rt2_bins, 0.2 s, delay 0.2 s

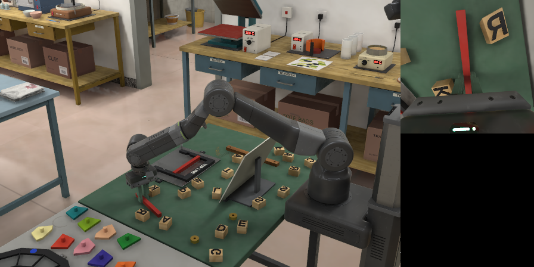R 666 325 17, 0 0 -100, 33 94 0, 15. Base. Camera -433 1418 1024, 54 -72 -43, -81 -59 -2

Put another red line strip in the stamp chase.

0 128 126 147 127 128 126 239 128 128 128
